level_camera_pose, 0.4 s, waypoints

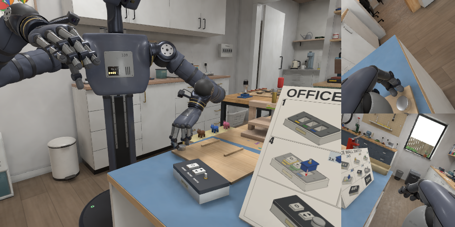R -173 14 428, 49 86 -13, 55 -42 -72, 96, tips 15 -12 123, 21 106 124, 4 106 125, -13 107 122, -28 104 102. L 37 283 721, 0 100 0, 72 0 69, 38, tips 15 -20 125, 24 -73 126, 6 -73 126, -10 -40 66, -21 -39 60. Base. Camera 315, 0 23 97, 100 2 0
R457504357549586487555458428096t500500500i500500500m500500500r500500500l500500500 L509571430500600500572500569038t500500500i500500500m500500500r500500500l500500500 B500500500

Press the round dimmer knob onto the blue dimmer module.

L509573430500600500572500569038m500499499
